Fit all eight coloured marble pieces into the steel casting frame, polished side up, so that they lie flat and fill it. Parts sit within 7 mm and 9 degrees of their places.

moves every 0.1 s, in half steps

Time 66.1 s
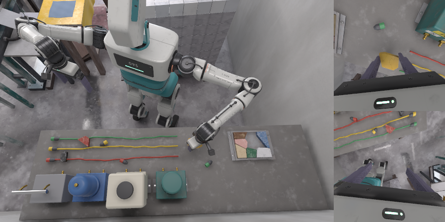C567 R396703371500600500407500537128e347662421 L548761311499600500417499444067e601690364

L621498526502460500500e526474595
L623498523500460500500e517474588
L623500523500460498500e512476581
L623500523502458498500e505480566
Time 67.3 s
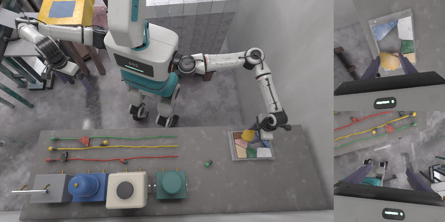C567 R396702371500600500407500537128e347662421 L628762325499600500496500400067e606681396

L557532509502482498500e502516487
L527538505500490498500
L508530500
L500516500
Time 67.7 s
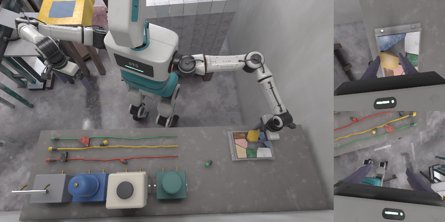C567 R396702371500600500407500537128e347662421 L636769327500600500506500400067e606684393

L498506498
hold
L500500500
hold
hold
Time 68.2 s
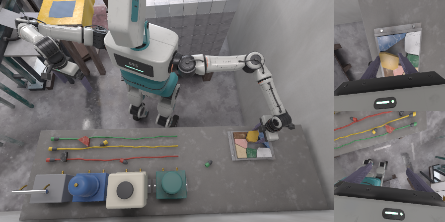C567 R396703371500600500407500537128e347662421 L636770326500600500505500400067e606684393

L500502500
L500504498
L500506498
L500508500
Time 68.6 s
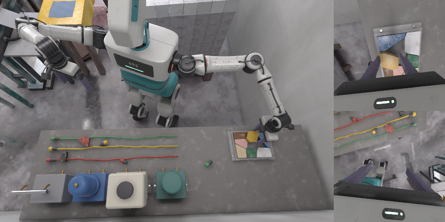C567 R396703371500600500407500537128e347662421 L636772326500600500505500400067e606684392

L500508500
L500508500
L500508500
L500508500
